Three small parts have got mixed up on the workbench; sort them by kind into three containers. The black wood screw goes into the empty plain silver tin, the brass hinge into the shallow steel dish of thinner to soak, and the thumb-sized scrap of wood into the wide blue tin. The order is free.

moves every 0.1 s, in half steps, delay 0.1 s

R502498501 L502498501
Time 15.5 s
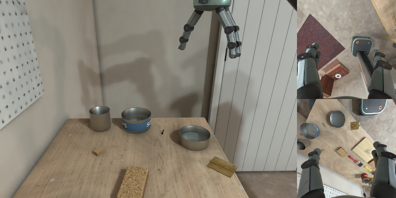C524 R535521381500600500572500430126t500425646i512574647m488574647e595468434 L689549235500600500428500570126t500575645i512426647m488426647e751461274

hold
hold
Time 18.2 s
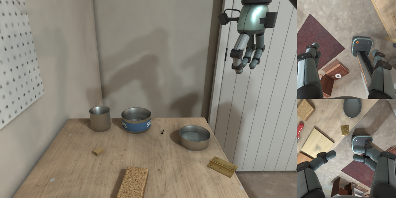C524 R558534373502600503567497574035t500469631i512522631m488522631e599467439 L689549235500600500428500570126t500575645i512426647m488426647e751461274

Rt500505500
R501498503500500500500t500507500i500499500m500499500
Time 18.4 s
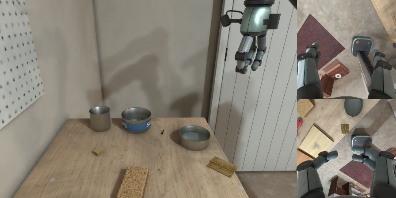C524 R559534373502600502565497576029t500473629i512519631m488519631e599468439 L689549234500600500428500570126t500575645i512426647m488426647e751461274

hold
R502500501t500505500 L502500501
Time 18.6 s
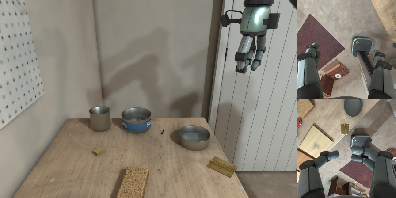C524 R559534373502600502565497576025t500476630i512518631m488518631e599468439 L689549234500600500428500570126t500575645i512426647m488426647e751461274

R502506501t500501499i500498499m500498499e501506498 L502506501e498506499
R504514502t500501500i500500499m500500499e501516498 L502514501e500516500
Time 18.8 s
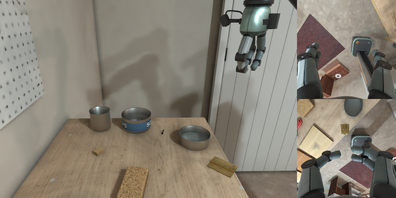C524 R559534373502600502565497576021t500479630i512518631m488518631e599468439 L689549234500600500428500570126t500575645i512426647m488426647e751461274

R504524502t500501500i500501500m500501500e501524498 L503524503e500526500
R502532501i500501500m500501500e501532498 L501532503e500534500
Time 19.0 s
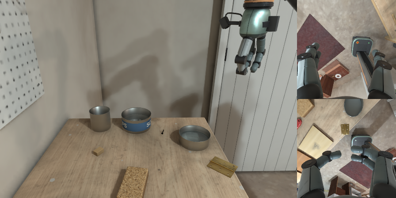C524 R559536373502600502565497576020t500480629i512517630m488517630e599469439 L689551234500600500428500570126t500575645i512426647m488426647e751463274

R501540503e498540499 L502540501e498542499
R501546503e496546500 L502546501e499544497
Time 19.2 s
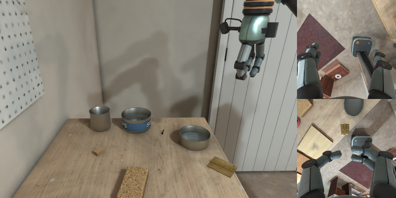C524 R559540373502600502565497576020t500480629i512518630m488518630e599473439 L689555235500600500428500570126t500575645i512426647m488426647e751466274

R502550501e495546502 L502550501e499544493
R502546501e496542500 L502546501e500542496
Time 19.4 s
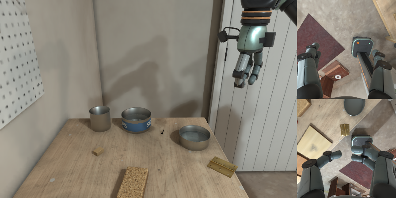C524 R559545373502600502565497576020t500481630i512518630m488518630e599478440 L689560234500600500428500570126t500575645i512426647m488426647e751471274

R501540503e498540499 L502540501e498540499
R501532503e503536497 L502534501e499538502
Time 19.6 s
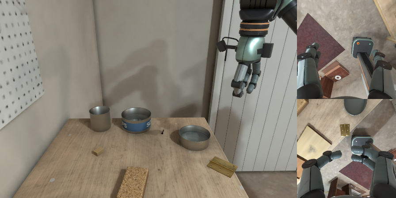C524 R559551373502600502565497576020t500481630i512518630m488518630e598483440 L689565234500600500428500570126t500575645i512426647m488426647e751476273

R502534501e503536497 L504536502e499540502
R504540502e501540498 L504540502e500542500
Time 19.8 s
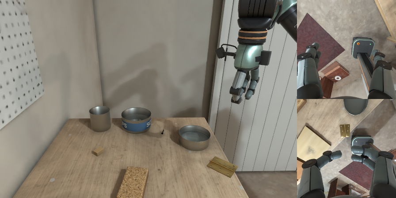C524 R559555373502600502565497576020t500481630i512518630m488518630e598488440 L689570234500600500428500570126t500575645i512426647m488426647e751480273

R502542501e498542499 L502542501e498540499
R502540501e499540497 L499538502e497540501
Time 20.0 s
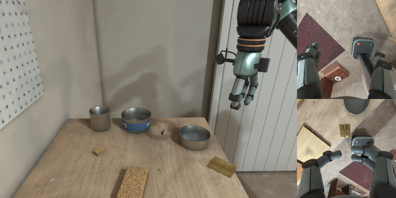C524 R559559373502600502565497576020t500481630i512518630m488518630e599492440 L689574234500600500428500570126t500575645i512426647m488426647e751485273

R502540501e501540498 L501540503e497540501
R501538503e501540498 L502538501e500542500
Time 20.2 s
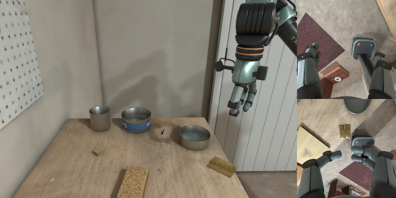C524 R559564373502600502565497576020t500481630i512518630m488518630e598497440 L689579235500600500428500570126t500575645i512426647m488426647e751490273

R501538503e500540500 L502538501e498540499
R502536501e501538498 L502538501e498538499
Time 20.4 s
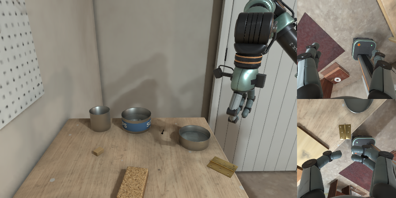C524 R559569373502600502565497576020t500481630i512518630m488518630e599501440 L689583235500600500428500570126t500575645i512426647m488426647e751494273

R502540501e501540498 L502540501e498540499
R502540501e501540498 L502540501e500542500
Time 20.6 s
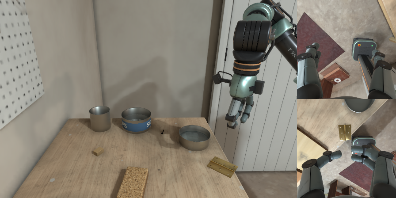C524 R559573373502600502565497576020t500481630i512518630m488518630e599506440 L689588235500600500428500570126t500575645i512426647m488426647e751499273

R504540502e501542498 L502540501e500542500
R502538501e501540498 L502538501e499542502
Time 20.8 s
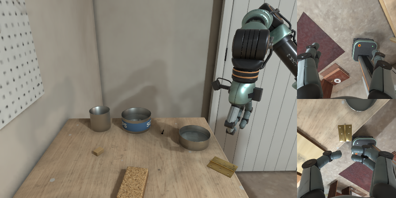C524 R559578373502600502565497576020t500481630i512518630m488518630e598510440 L689592234500600500428500570126t500575645i512426647m488426647e751503273

R501540503e501542498 L502540501e500542500
R501542503e498542499 L501542503e498542499
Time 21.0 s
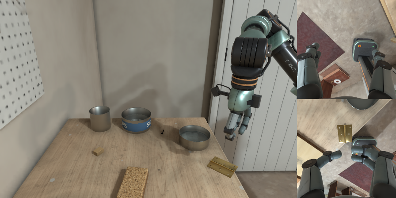C524 R559582373502600502565497576020t500481630i512518630m488518630e599515440 L689597234500600500428500570126t500575645i512426647m488426647e751508273

R502542501e498542499 L501542503e498542499
R502542501e499542497 L502542501e498542499
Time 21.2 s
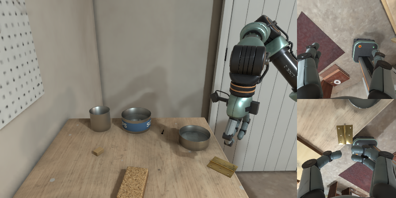C524 R559587373502600502565497576020t500481630i512518630m488518630e599520440 L689602235500600500428500570126t500575645i512426647m488426647e751513273

R502538501e501540498 L502538501e500542500
R502532501e503536497 L502532501e498538504
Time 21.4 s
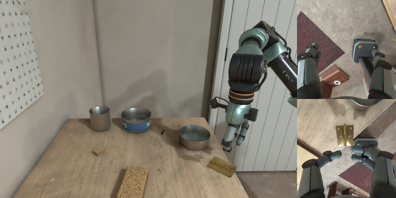C524 R559592373502600502565497576020t500481630i512518630m488518630e598524440 L689606235500600500428500570126t500575645i512426647m488426647e751517273

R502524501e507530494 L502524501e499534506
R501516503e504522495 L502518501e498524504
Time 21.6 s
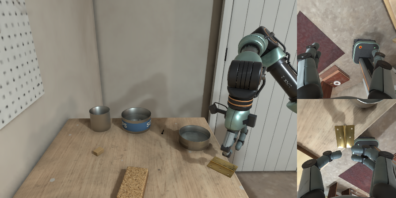C524 R559596373502600502565497576020t500481630i512518630m488518630e599528440 L689610234500600500428500570126t500575645i512426647m488426647e751522274

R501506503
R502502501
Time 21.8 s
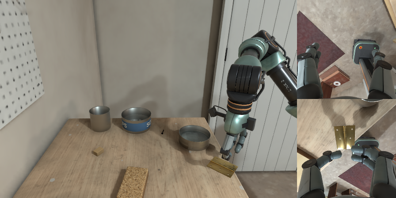C524 R559598373502600502565497576020t500481630i512518630m488518630e600531439 L689612234500600500428500570126t500575645i512426647m488426647e751525274

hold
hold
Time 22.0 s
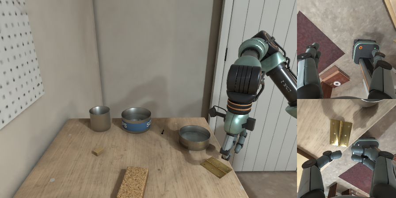C524 R559598373502600502565497576020t500481630i512518630m488518630e600531439 L689612234500600500428500570126t500575645i512426647m488426647e751525274

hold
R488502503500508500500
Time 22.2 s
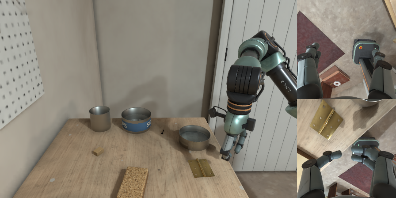C524 R559598373502600502565497576020t500481630i512518630m488518630e599531439 L689613234500600500428500570126t500575645i512426647m488426647e751525274

R472506505499518502500
R459510503499536502500
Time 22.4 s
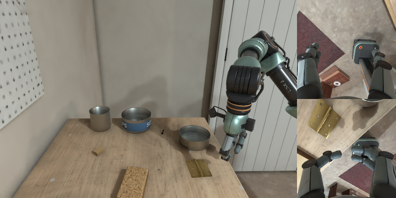C524 R558598373502600502567497574020t500481630i512518630m488518630e599532439 L689613234500600500428500570126t500575645i512426647m488426647e751525274

R452512504499550502500
R450514503499556502500
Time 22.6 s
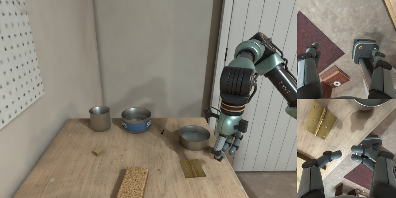C524 R553599373502600501576498565020t500481630i512518630m488518630e596533438 L689613235500600500428500570126t500575645i512426647m488426647e751525274

R452518504499558502500
R454522505501558503500
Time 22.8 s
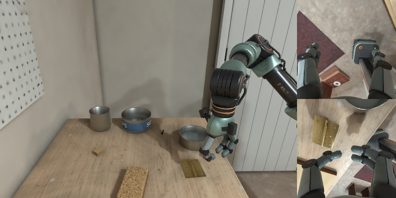C524 R548601373501600501588498548020t500481630i512518630m488518630e594534437 L689613234500600500428500570126t500575645i512426647m488426647e751525274

R458526505499554502500
R474530504499538502500
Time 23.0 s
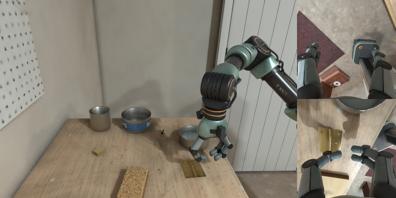C524 R542604374501600501596499527020t500481630i512518630m488518630e591535435 L689613234500600500428500570126t500575645i512426647m488426647e751525274

R488532501499522502500
R499526502499510502500
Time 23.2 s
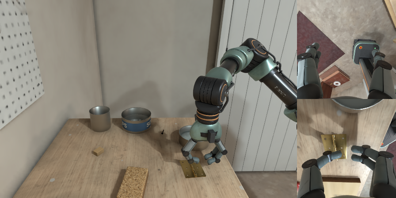C524 R539607374501600500599499511020t500481630i512518630m488518630e589538435 L689613234500600500428500570126t500575645i512426647m488426647e751525274

R502518501
hold
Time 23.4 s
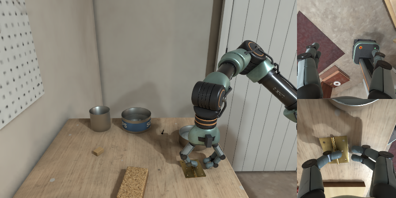C524 R538611374500600500600500507020t500481629i512518630m488518630e587539436 L689613234500600500428500570126t500575645i512426647m488426647e751525274

hold
hold
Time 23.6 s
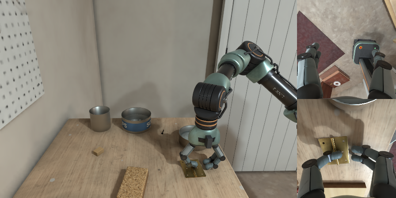C524 R538611374499600499600501506019t500482628i512518630m488518630e587540436 L689613235500600500428500570126t500575645i512426647m488426647e751525274

Rt500499502
Rt500498502
R504488502
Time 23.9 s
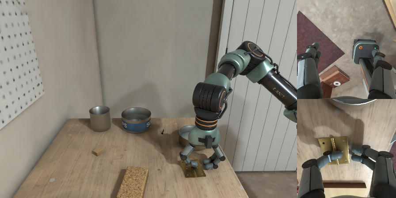C524 R538611374499600499600501506019t500482628i512518630m488518630e587540436 L689613234500600500428500570126t500575645i512426647m488426647e751525274

R500470500501498498500t500498503
R483466499500496500500t500499501
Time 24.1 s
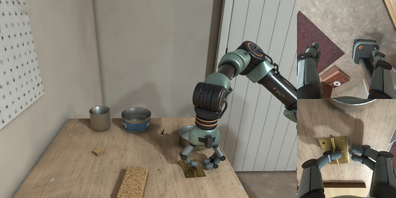C524 R538610374500600499600500507020t500481629i512518630m488518630e588539436 L689613234500600500428500570126t500575645i512426647m488426647e751525274

R470476499500494500500t500501500
R471504500500494500500t500501499
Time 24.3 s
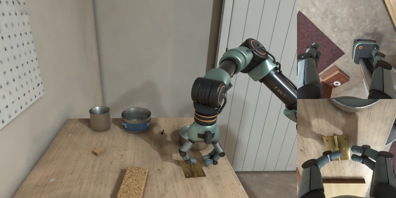C524 R537606374500600500600500508021t500480630i512518630m488518630e589537434 L689613234500600500428500570126t500575645i512426647m488426647e751525274

R482530501500496500500
R491532500
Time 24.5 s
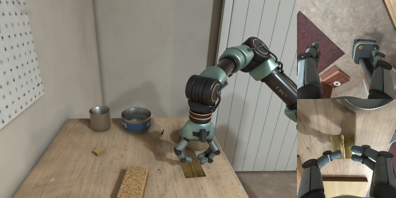C524 R533606374500600500599500510020t500481630i512518630m488518630e588536431 L689613234500600500428500570126t500575645i512426647m488426647e751525274

R499522502
R504510502
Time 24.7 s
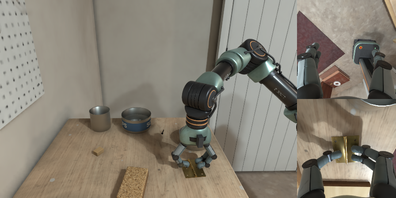C524 R532611374500600500599500511020t500481630i512518630m488518630e586537430 L689613234500600500428500570126t500575645i512426647m488426647e751525274

hold
Rm500500501
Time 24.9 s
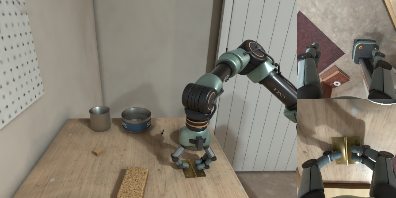C524 R532611374500600500599500511019t500481629i512518630m488518630e586538431 L689613234500600500428500570126t500575645i512426647m488426647e751525274

Ri500501501
Rt500503501i500497501m500497501
Rt500504501i500496501m500496501
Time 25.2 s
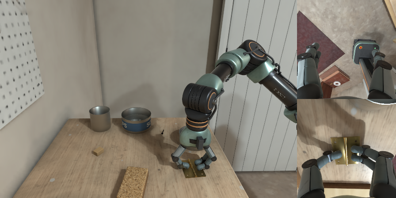C524 R532611374500600500599500511019t500481629i512518630m488518630e586538431 L689613234500600500428500570126t500575645i512426647m488426647e751525274

R502504501m500496501
Rt500504500i500496500m500495500
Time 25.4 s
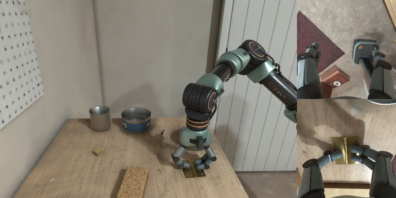C524 R532611374500600500599500511015t500483629i512516630m488516630e586538431 L689613234500600500428500570126t500575645i512426647m488426647e751525274

Ri500496500m500495500
Rt500503500i500496500
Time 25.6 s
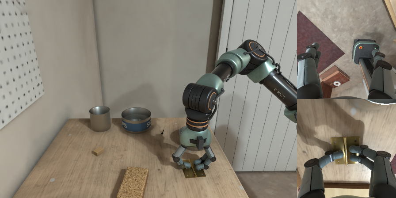C524 R532611374500600500599500511011t500485629i512514630m488514630e586538431 L689613234500600500428500570126t500575645i512426647m488426647e751525274

Rt500503501i500496501m500496501
Rt500503501i500496501m500496501
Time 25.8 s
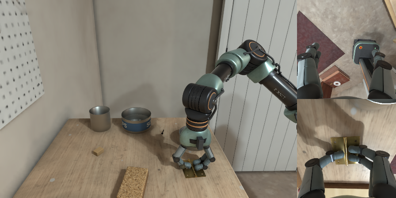C524 R532611374500600500599500511007t500487629i512511630m488510630e586538431 L689613234500600500428500570126t500575645i512426647m488426647e751525274

Rt500503501i500496501m500496501
Rt500503501i500496501m500496501
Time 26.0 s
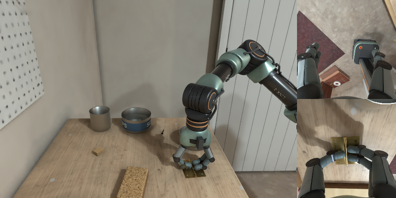C524 R532611374500600500599500511003t500489629i512509630m488509630e586538431 L689613234500600500428500570126t500575645i512426647m488426647e751525274

Rt500499500i500501500m500499500
Rt500502498i500499499m500498499
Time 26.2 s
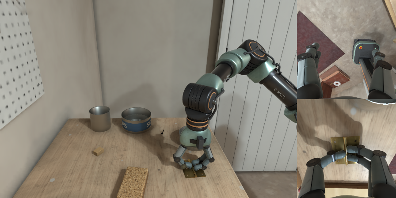C524 R532611374500600500599500511001t500489630i512508631m488508631e586538431 L689613234500600500428500570126t500575645i512426647m488426647e751525274

Rt500504496i500497497m500496497
Rt500506497i500496498
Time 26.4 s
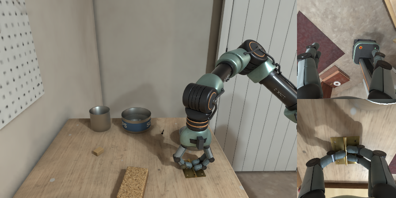C524 R532611374500600500599500511001t500489629i512508630m488508630e586538431 L689613234500600500428500570126t500575645i512426647m488426647e751525274

R500502500
R500494500m500495498
R502486501
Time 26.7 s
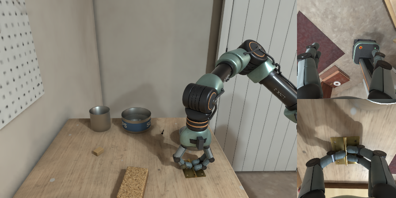C524 R532611374500600500599500511001t500489629i512508630m488508630e586538431 L689613234500600500428500570126t500575645i512426647m488426647e751525274

R501474503
R502466501
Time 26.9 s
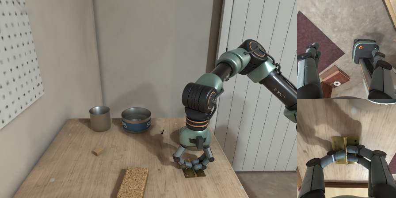C524 R532610373500600500599500511001t500489629i512508630m488508630e586537430 L689613234500600500428500570126t500575645i512426647m488426647e751525274

R504462502
R504462502
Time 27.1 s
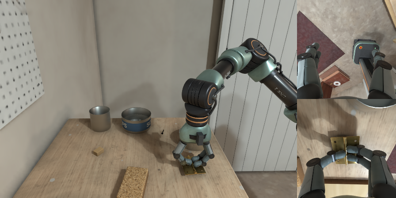C524 R532607373500600500599500511001t500489629i512508630m488508631e587536430 L689613235500600500428500570126t500575645i512426647m488426647e751525274

R502474501
R502490501
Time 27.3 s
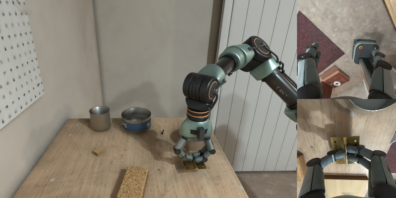C524 R532603374500600500599500511001t500489629i512508630m488508631e588534429 L689613234500600500428500570126t500575645i512426647m488426647e751525274

hold
hold
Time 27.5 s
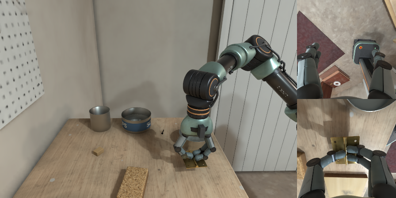C524 R532602373500600500599500511001t500489629i512508630m488508631e589534429 L689613234500600500428500570126t500575645i512426647m488426647e751525274

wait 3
R504496502
hold
hold
